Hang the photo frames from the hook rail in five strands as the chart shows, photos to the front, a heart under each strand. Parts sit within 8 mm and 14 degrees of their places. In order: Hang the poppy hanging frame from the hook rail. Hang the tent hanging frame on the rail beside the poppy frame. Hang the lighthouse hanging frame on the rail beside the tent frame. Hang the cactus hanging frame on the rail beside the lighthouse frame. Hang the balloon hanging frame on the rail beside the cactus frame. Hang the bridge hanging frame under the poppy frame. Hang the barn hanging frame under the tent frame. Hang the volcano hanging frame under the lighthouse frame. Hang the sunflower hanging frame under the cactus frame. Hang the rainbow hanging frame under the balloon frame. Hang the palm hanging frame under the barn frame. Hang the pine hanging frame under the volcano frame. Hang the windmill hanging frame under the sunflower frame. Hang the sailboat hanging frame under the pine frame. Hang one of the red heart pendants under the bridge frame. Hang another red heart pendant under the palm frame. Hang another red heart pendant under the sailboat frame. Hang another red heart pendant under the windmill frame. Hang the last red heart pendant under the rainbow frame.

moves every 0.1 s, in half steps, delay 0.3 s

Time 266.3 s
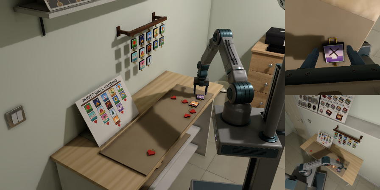C530 R613760692500600500599500483071e625632639

R502512500
R500504500
hold
R500500500500500500478
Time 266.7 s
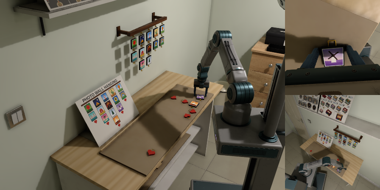C530 R614764693500600500599500484071e625635641

hold
hold
hold
hold
hold
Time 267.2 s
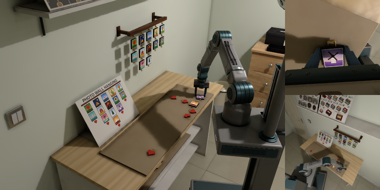C530 R614764693500600500599500484057e625636641

R500482500
R496458502502498500500
R482426508512494502500
R464402517524488503500
R441392532550476501500
R423394544572468502500
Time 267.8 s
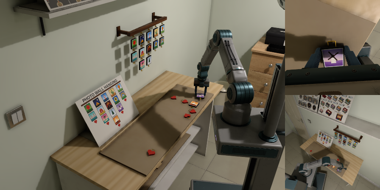C530 R613760693500600501599500484057e625633639

R407396548580466504500
R397398549578468506500
R387402551570466512500
R379406551560462518500
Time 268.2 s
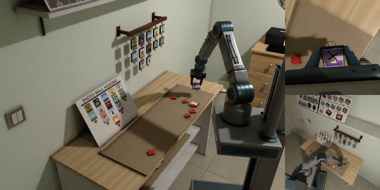C530 R602739699496594533600504501057e618616625

R377412549551452523500
R371414545545442529500e535516535
R371418543545432531500
R375422539545428531500
